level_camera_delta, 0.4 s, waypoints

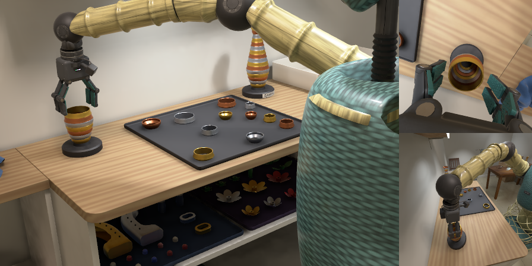R -386 529 1595, -6 100 7, -77 0 -64, 87. Camera 669, -2 37 93, 100 5 0

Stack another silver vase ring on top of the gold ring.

R538473525500501500500
